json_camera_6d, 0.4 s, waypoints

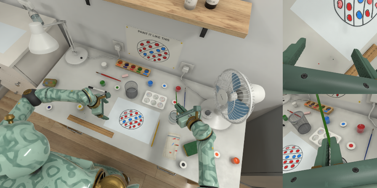R 191 65 832, -36 -51 78, 92 -35 19, 5. L -208 96 942, 30 40 87, 13 89 -45, 96. Base. Camera 1700, 1 -46 -89
{"right": {"position": [0.191, 0.065, 0.832], "rotation": [-0.176, -0.782, -0.597, 0.917, -0.351, 0.190], "gripper": 0.005}, "left": {"position": [-0.208, 0.096, 0.942], "rotation": [0.946, -0.243, -0.215, 0.126, 0.886, -0.446], "gripper": 0.096}, "base": [0.000, 0.000, 0.000]}

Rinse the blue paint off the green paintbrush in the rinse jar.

{"right": {"position": [0.191, 0.070, 0.841], "rotation": [-0.176, -0.783, -0.597, 0.917, -0.351, 0.191], "gripper": 0.000}, "left": {"position": [-0.216, 0.098, 0.939], "rotation": [0.944, -0.296, -0.147, 0.205, 0.872, -0.444], "gripper": 0.064}, "base": [0.000, 0.000, 0.000]}
